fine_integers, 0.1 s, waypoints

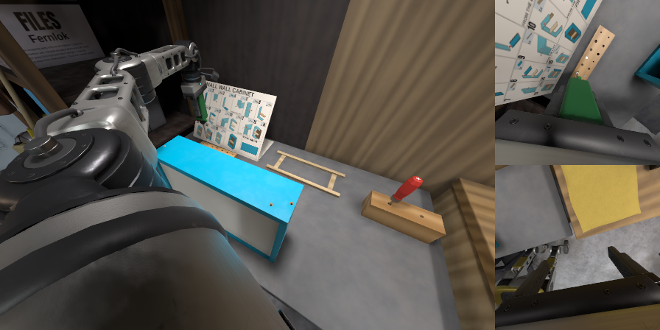R 358 -330 338, 0 -1 -100, 26 -97 1, 110. L 367 698 224, 4 3 -100, -80 -60 -5, 42. Base. Head 50 44. Camera 92 62 543, 46 55 -69, 77 -64 0
35801,-33040,33757,31086,4078,15,10967,36712,69823,22438,-27689,13933,-377,4180,0,0,0,8712,7691

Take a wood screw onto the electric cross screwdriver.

35863,-32954,33763,31077,4074,1,10967,36559,69952,21438,-27666,14053,-282,3147,-1,0,0,8649,7683
